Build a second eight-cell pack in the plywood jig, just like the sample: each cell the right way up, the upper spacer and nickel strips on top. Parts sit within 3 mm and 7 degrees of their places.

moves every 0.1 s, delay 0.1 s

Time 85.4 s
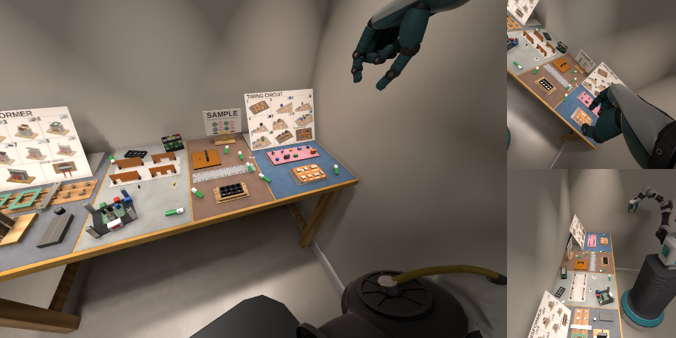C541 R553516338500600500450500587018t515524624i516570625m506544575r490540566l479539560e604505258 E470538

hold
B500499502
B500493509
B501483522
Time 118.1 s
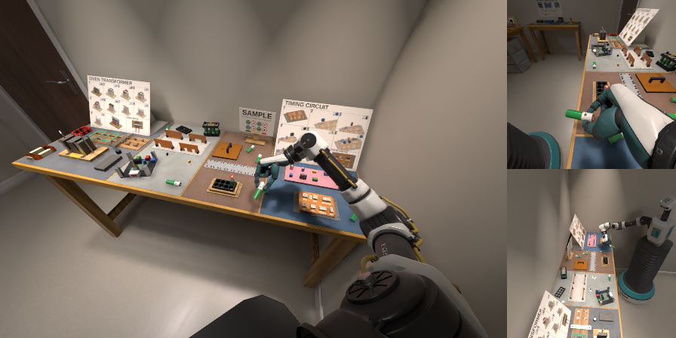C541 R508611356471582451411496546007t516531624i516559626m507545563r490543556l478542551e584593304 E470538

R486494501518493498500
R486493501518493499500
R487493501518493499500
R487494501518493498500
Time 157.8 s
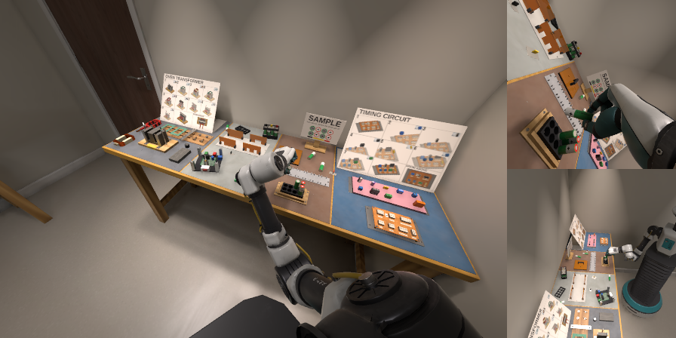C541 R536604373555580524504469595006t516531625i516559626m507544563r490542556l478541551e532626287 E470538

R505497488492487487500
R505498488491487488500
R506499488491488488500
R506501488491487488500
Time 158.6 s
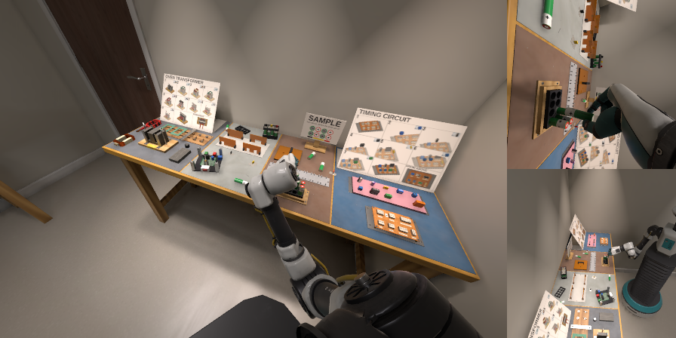C541 R542607366571564529464497593006t516531625i516559626m507544563r490542556l478541551e542628281 E470538

R505521499
R502513500
hold
hold
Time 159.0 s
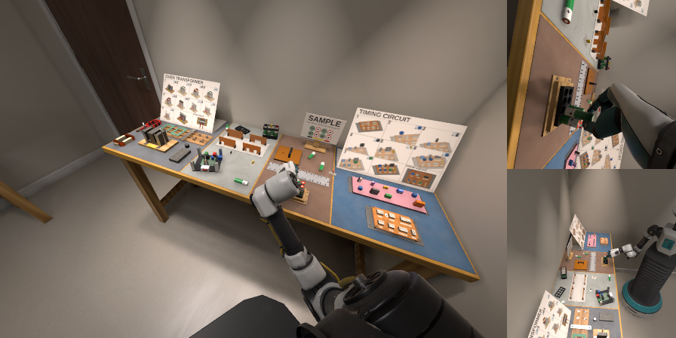C541 R543614366572563530461500592006t516531625i516559626m507544563r490542556l478541551e548629276 E470538

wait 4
R499498499
hold
hold
R501499501
R503500502
R504501503499500501500
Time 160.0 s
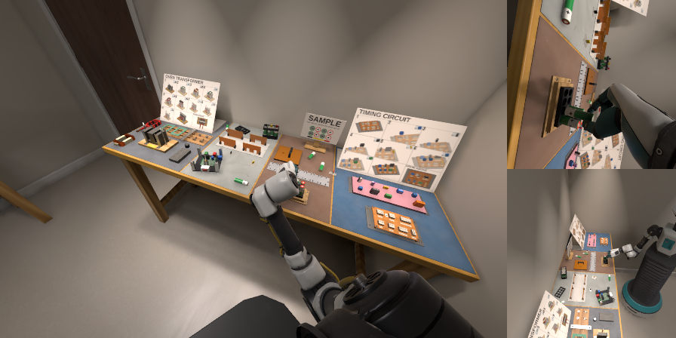C541 R543614366572563530461500592006t516531625i516559626m507544563r490542556l478541551e549629276 E470538

R504501502
R502501501
R500503500
R499502499
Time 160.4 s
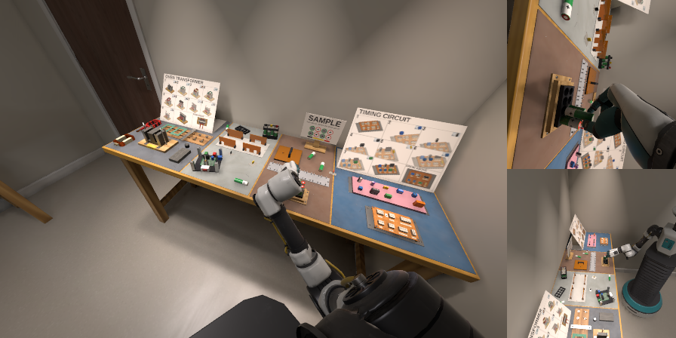C541 R545616367571564529461501592006t516531625i516559626m507544563r490542556l478541551e553628277 E470538

R499502499
R499502499
R500503499
R500503499t499509497
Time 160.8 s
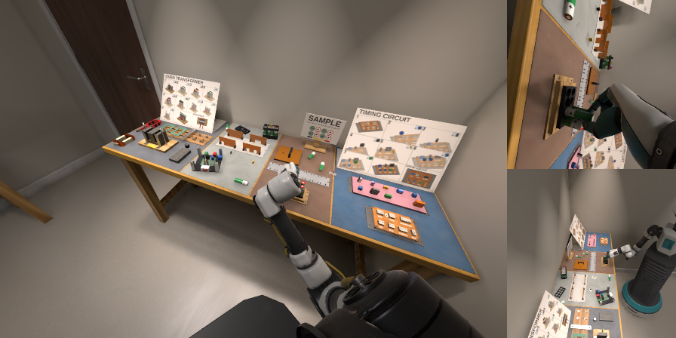C541 R545617367571564529461501592006t516531625i516559626m507544563r490542556l478541551e553629276 E470538

R499503499
R499502499
hold
hold
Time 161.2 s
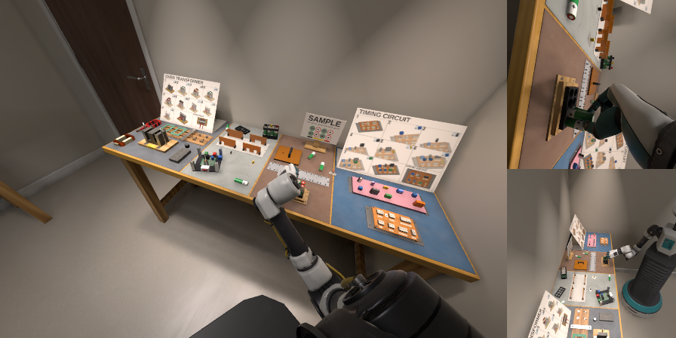C541 R545619367571564529461501592006t515531624i516560626m507544563r490542556l478541551e553629275 E470538

hold
hold
hold
R500501499
R500503499
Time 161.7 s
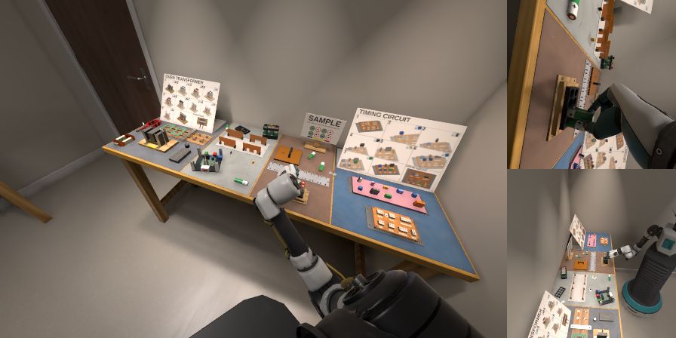C541 R545619367571564529461501592006t515531624i516560626m507544563r490542556l478541551e553629275 E470538

R499505499
R499505499t501507498i501494498
R499503499t500502500i500498500
Rt500499500i500501500
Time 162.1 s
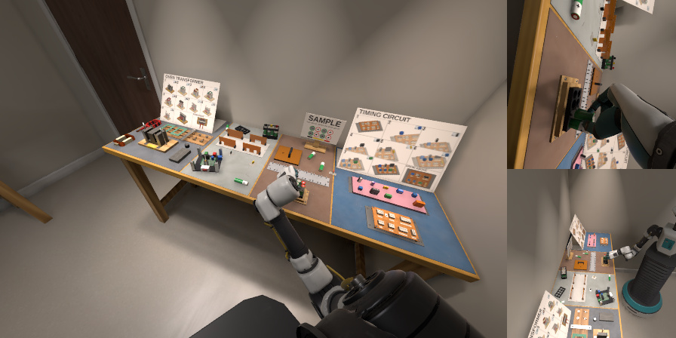C541 R545622367571564529461501592006t515531624i516560626m507544563r490542556l478541551e553629273 E470538

Rt500497500i500503500
Rt500495500i500504500
Rt500493500i499508499m500500502r500500503l500499502
Rt500495500i499506499m500499507r500499504l501498505
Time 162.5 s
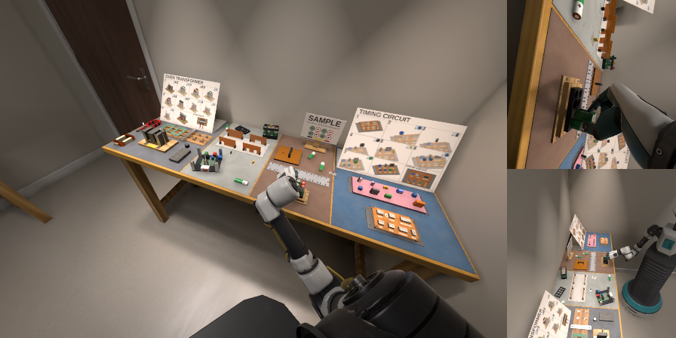C541 R545622367571564529461501592010t515528624i515563626m507544563r490542556l478541551e553629273 E470538

Rt500498500i500503499m500500505r500498507l500499504
Rm500500503
Rm500500502r500501503l500500502
Rr500500502
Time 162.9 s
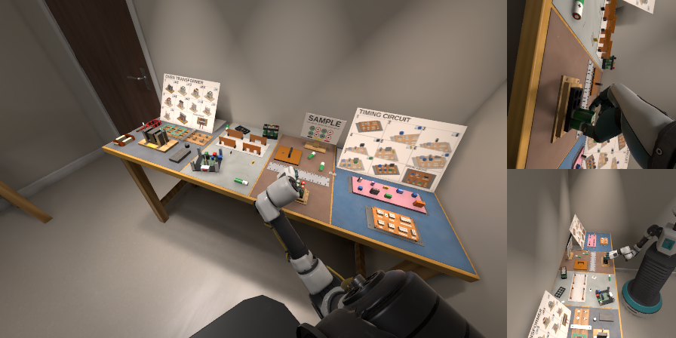C541 R545622367571564529461501592018t515523624i515568625m507544569r490540563l478540556e553629273 E470538

Rm500500502r500500502l501500502
Rm499500502
Rm499500502l500500502
R498493499500501501500m500500502
R496483500500502503500m500500502l500499501
R492479502500503508500
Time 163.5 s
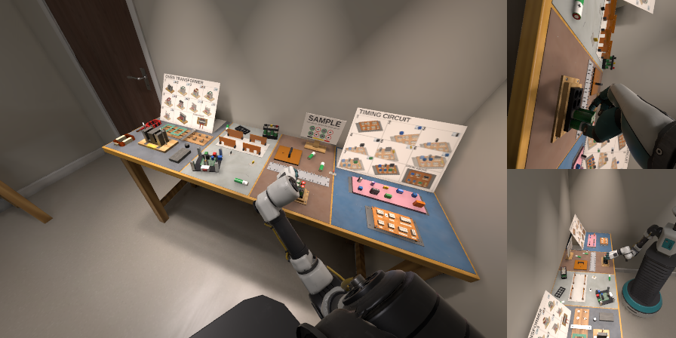C541 R545621367571564529462501592017t515524624i515569625m506543572r490541566l478540559e553629274 E470538

R487485503500505514500t500502500
R484492504500507518500t500499500i499502500l501500500
R483495504500507519500t500499500
R483497505500507518500i500501500
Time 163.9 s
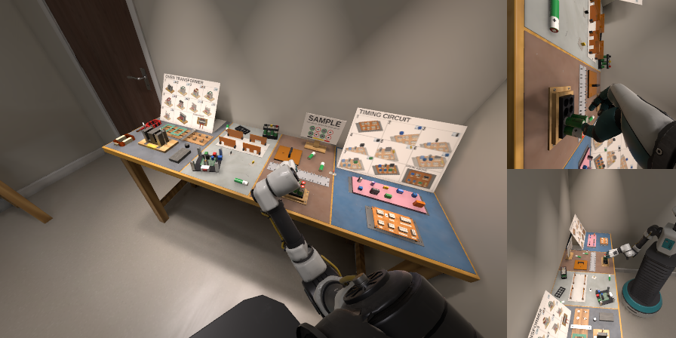C541 R540616369561576524468495595017t515524624i515569625m506543574r490541566l478539559e549628281 E470538

R484498504500507518500
R484500504500507518500
R484499504500507519500
R484500504500507519500
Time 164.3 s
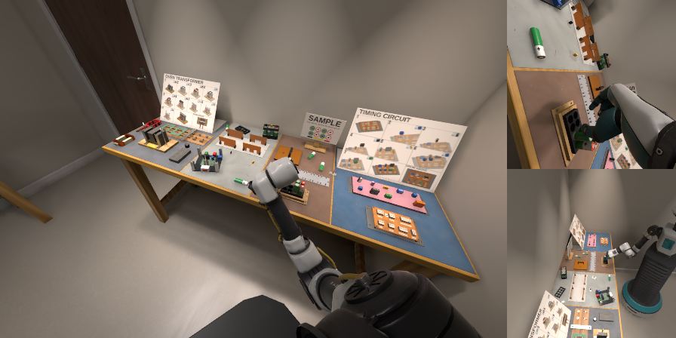C541 R533617371541589519480488597018t515523624i515570625m506543574r490541566l479539559e547626285 E470538

R484500504500507519500
R484500504500507519500
R484499504500507518500
R484500503500507518500
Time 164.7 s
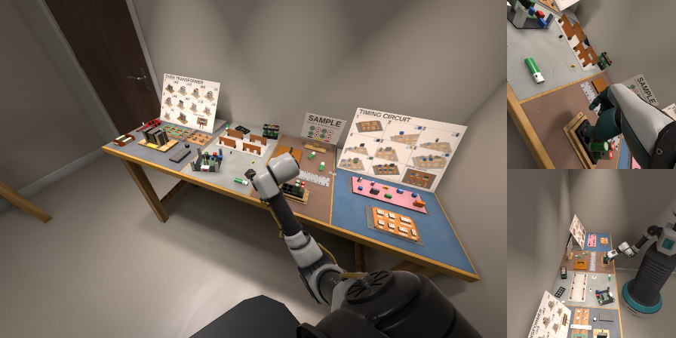C541 R525618373518597516494485599018t515523624i515570625m506543574r490541566l479539559e548625287 E470538

R484501503500507519500
R484501503500507519500
R484501504500507518500
R484501504501507518500
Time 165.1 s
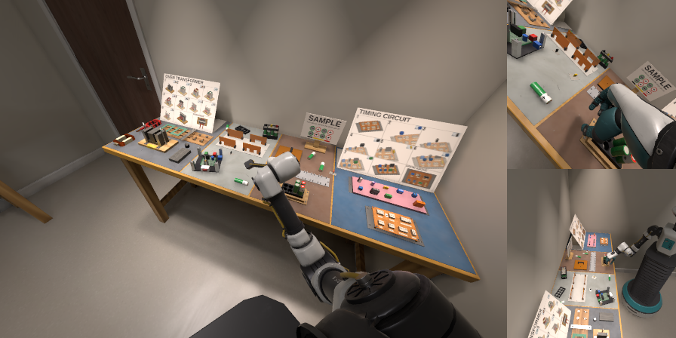C541 R518619375493599515508486599018t515523624i515570625m506543574r490541566l479539559e550624288 E470538

R484501503501507519500
R484502503500507519500
R484502503500507519500
R484503503500508519500
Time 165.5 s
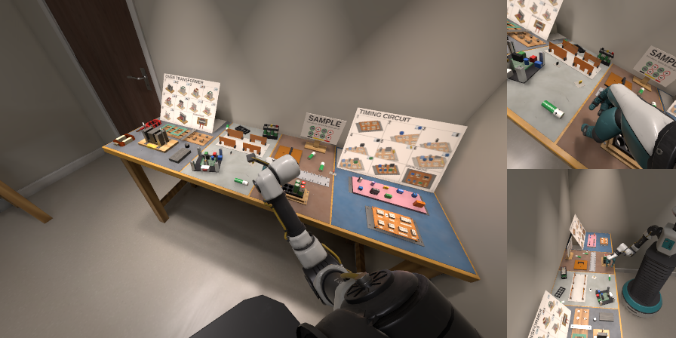C541 R511620377469594517522489597019t515523624i515570625m506543574r490541566l479539559e551625286 E470538

R483504503500507519500
R483507503500506517500
R483512504500506514500
R486512503500504510500
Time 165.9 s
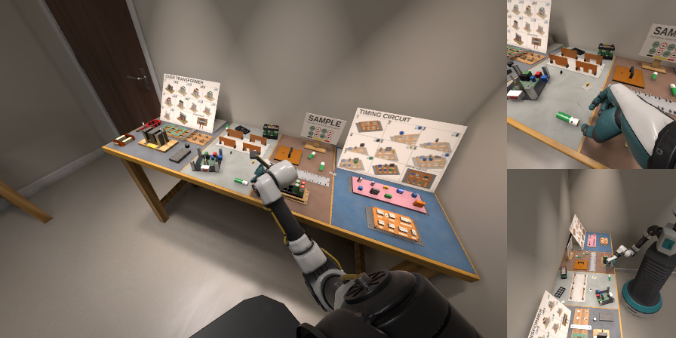C541 R503622379448583521533497594019t515523624i515570625m506543574r490541566l479539559e550626283 E470538

hold
R498500499
hold
hold
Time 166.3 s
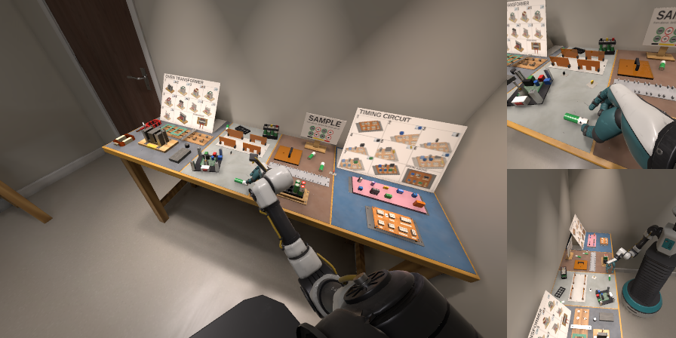C541 R499626380441578523537500593019t515523624i515570625m506543574r490541566l479539559e547628281 E470538

R496507500500501500500
R493515501500502500500
R491519501
R492516501
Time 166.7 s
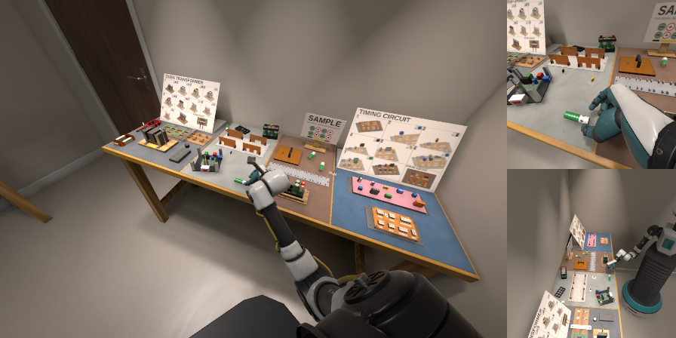C541 R498630381442578524538500592019t515523624i515570625m506543574r490541566l479539559e545629279 E470538

R494512501
R496508501
R497504500
hold
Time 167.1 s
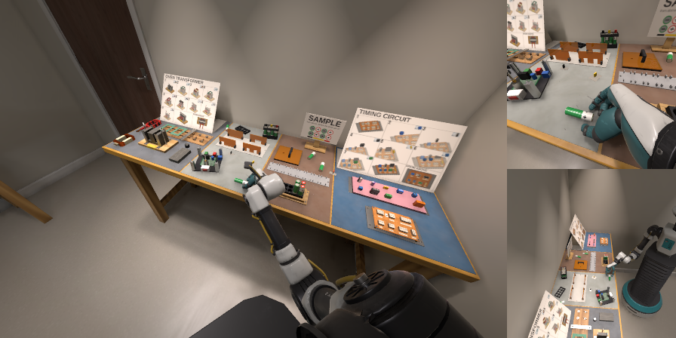C541 R495635382442578524538500592018t515523624i515570625m506543574r490541566l479539559e541630277 E470538

hold
Rt500505500i500496500
hold
Ri500496500
Rt499505500i500496500
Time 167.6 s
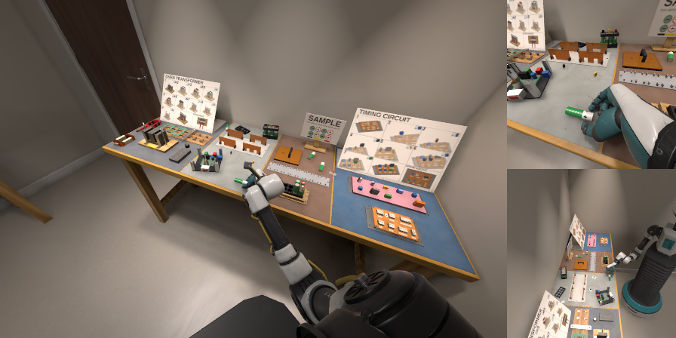C541 R495635382442578524538500592014t516526624i515568625m506543574r490541566l479539559e541630277 E470538

Ri500496500
Rt499504500i500496500
Rt499505500i500495500
Rt499505500i500495500
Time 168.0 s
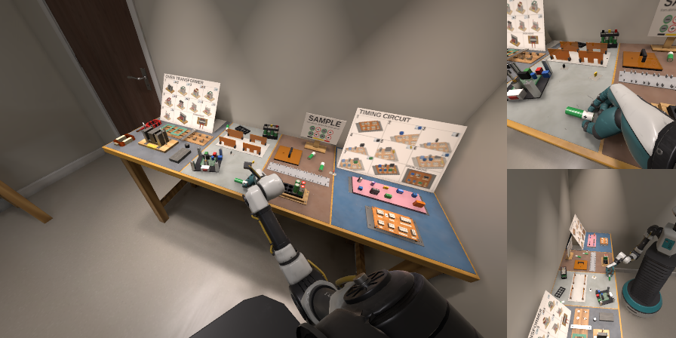C541 R495635382442578524538500592008t516530625i516563625m506543574r490541566l479539559e541630277 E470538

Rt499501500i500499500
Rt499507498i501493498
Rt500514495i502487495m500500497r500500497l500500497
Rt500517494i502485494l501500497
Rt499510497i501491497m500500497r500500497
